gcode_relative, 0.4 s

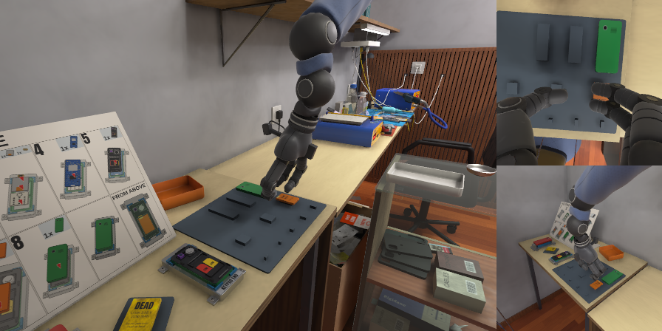R 618 -72 836, 29 9 -95, 23 -97 -2, 35, tips 0 -30 159, 15 28 160, -15 28 160. Camera 208 387 1150, 69 -62 -37, -67 -74 -2

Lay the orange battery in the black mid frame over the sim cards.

G91 G1 X5.1 Y-37.5 Z-21.6 A-3.8 B11.8 C-0.4 S35.0
